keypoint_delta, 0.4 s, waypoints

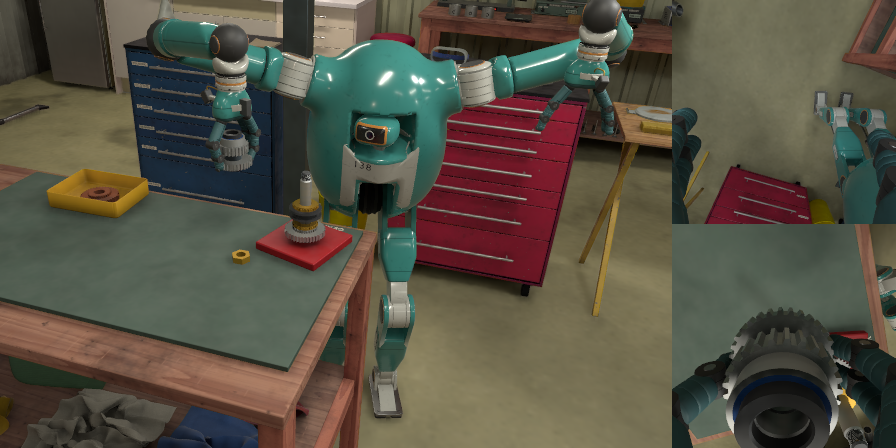R -193 484 1163, 0 100 0, 56 1 83, 63, tips 0 -42 145, 12 39 146, -12 38 146. L 545 419 1268, 0 100 1, -100 0 0, 126, tips 0 75 145, 12 -74 147, -12 -74 147. Base. Camera 698, 2 48 88, 100 -4 0

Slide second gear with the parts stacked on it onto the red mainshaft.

R652493495508500513491500489t500539488i500468492m500468492 L500500500 B500500500
